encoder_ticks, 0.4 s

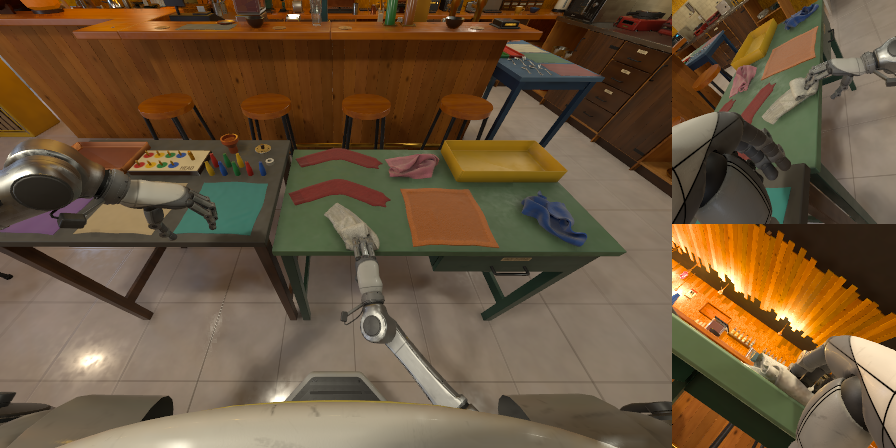R joints -8 14 -34 92 -116 -32 123, 530 -73 774, 85 7 -52, 51 6 86, 88, tips 10 1 134, 25 106 135, 7 104 135, -11 102 131. L joints 8 87 -5 134 99 -58 -15, 461 342 1000, 0 0 -100, -50 87 0, 69, tips 12 -8 134, 25 -94 135, 7 -93 135, -11 -94 131. Torso joints 721. Base. Head 0 50. Camera 130 1 1416, 64 0 -77, 0 -100 0
1956,2203,1658,3095,732,1680,3452,88,10,1,134,25,106,135,7,104,135,-11,102,131,2143,3034,1992,3577,3172,1384,1873,69,12,-8,134,25,-94,135,7,-93,135,-11,-94,131,721,0,0,2048,2047,2616

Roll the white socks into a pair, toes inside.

1981,2186,1613,3000,623,1470,3542,79,12,6,134,25,105,136,7,97,135,-11,95,132,2143,3035,1993,3577,3173,1384,1873,69,11,-8,134,25,-94,135,7,-93,135,-11,-95,131,721,0,0,2048,2047,2616
